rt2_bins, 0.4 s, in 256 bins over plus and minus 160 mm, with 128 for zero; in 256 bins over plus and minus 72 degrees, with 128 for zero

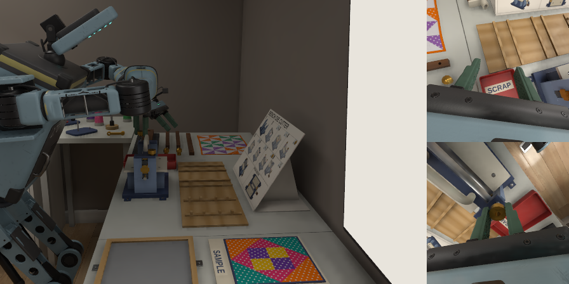R 395 64 189, -1 0 -100, -86 51 0, 26. L 512 241 169, 63 -31 -71, -44 -90 -1, 61. Base. Camera 491 -1409 554, 12 96 -26, 99 -12 2

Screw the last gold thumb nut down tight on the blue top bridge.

0 128 128 120 128 128 128 255 128 128 128 128 128 128 114 128 128 128
